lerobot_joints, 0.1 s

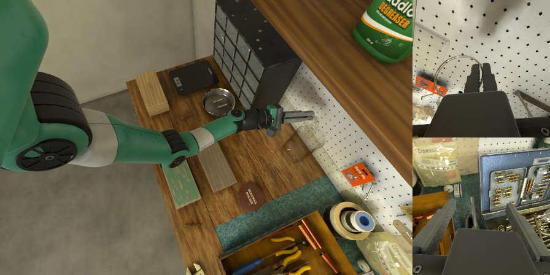R joints 0 12 98 0 -53 0, 535 -200 192, 84 0 -54, 0 -100 0, 80. L joints 29 20 63 104 -29 21, 564 376 229, 100 1 1, -1 59 80, 5. Torso joints 628. Base. Camera 204 61 781, 3 43 -90, 100 -7 0
{"right_j1.pos": 0.0, "right_j2.pos": 12.5, "right_j3.pos": 97.7, "right_j4.pos": 0.0, "right_j5.pos": -52.9, "right_j6.pos": 0.0, "right_grip.pos": 100, "left_j1.pos": 28.5, "left_j2.pos": 20.3, "left_j3.pos": 62.6, "left_j4.pos": 103.7, "left_j5.pos": -29.1, "left_j6.pos": 21.0, "left_grip.pos": 6, "t1.pos": 628.5, "forward.pos": 0.0, "left.pos": 0.0, "turn_left.pos": 0.0}

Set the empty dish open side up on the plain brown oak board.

{"right_j1.pos": 0.0, "right_j2.pos": 12.4, "right_j3.pos": 97.8, "right_j4.pos": 0.0, "right_j5.pos": -52.9, "right_j6.pos": 0.0, "right_grip.pos": 100, "left_j1.pos": 28.0, "left_j2.pos": 13.9, "left_j3.pos": 80.6, "left_j4.pos": 76.1, "left_j5.pos": -26.9, "left_j6.pos": 41.1, "left_grip.pos": 7, "t1.pos": 628.5, "forward.pos": 0.0, "left.pos": -0.1, "turn_left.pos": 0.0}
